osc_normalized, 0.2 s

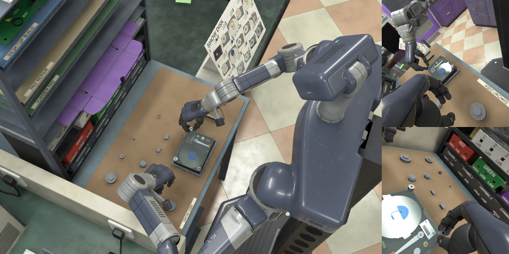R 426 -70 933, -2 6 -100, 89 45 1, 6, tips 15 36 124, 23 57 125, 6 56 125, -10 43 57, -22 42 52. L 403 202 984, 0 0 -100, 18 98 0, 24, tips 15 -27 124, 24 -66 125, 7 -66 125, -10 -40 66, -21 -39 60. Base. Camera 129 654 2359, 18 -45 -88, -91 -42 3

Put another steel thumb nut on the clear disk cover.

[-0.001, -0.002, 0.002, -0.009, 0.019, -0.562, 1.00, 0.000, 0.000, 0.000, 0.000, 0.000, 0.000, 0.000, 0.000, 0.000, 0.000, 0.000, 0.000, 0.000, 0.000, 0.000, 0.000, 0.003, -0.001, 0.000, 0.000, 0.000, 0.50, 0.000, 0.000, 0.000, 0.000, 0.000, 0.000, 0.000, 0.000, 0.000, 0.000, 0.000, 0.000, 0.000, 0.000, 0.000, 0.000, 0.000, 0.000]
